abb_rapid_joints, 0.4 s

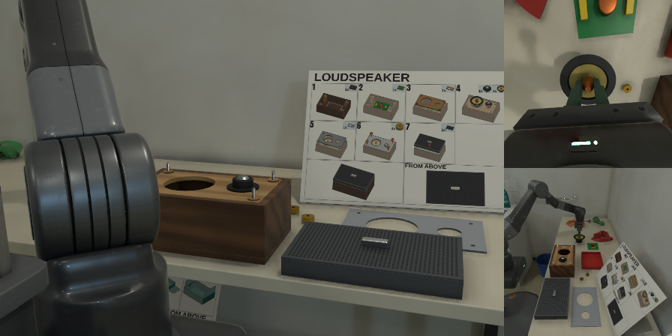R joints -42 56 57 0 67 43, 580 384 85, 0 0 -100, 0 -100 0, 21. Torso joints 411. Base. Camera -392 -328 381, 91 32 -26, 32 -95 -1
MoveAbsJ [-42.2,55.9,56.7,-0.1,67.4,42.5], vmax, fine, tool0;
g_MoveTo 21.4;
Set_torso [411.3];
Set_base [0.0,0.0,0.0];

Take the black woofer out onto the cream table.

MoveAbsJ [-42.2,57.1,57.2,-0.1,65.6,42.6], vmax, fine, tool0;
g_MoveTo 1.3;
Set_base [0.1,0.1,0.0];
